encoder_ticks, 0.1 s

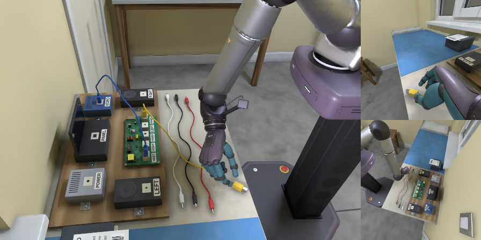R joints -29 64 -19 110 -79 -68 67, 367 247 35, -52 38 -77, 60 80 0, 10, tips 15 29 123, 16 65 125, 6 44 74, -10 40 66, -21 39 59. Torso joints 709. Base. Camera 545 690 656, -5 -74 -68, -100 4 3
1723,2780,1828,3298,1149,1278,2808,10,15,29,123,16,65,125,6,44,74,-10,40,66,-21,39,59,709,0,0,2048

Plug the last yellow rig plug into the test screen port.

1703,2791,1842,3321,1197,1307,2752,0,16,41,120,17,53,122,6,44,71,-10,41,64,-21,40,57,709,0,0,2048
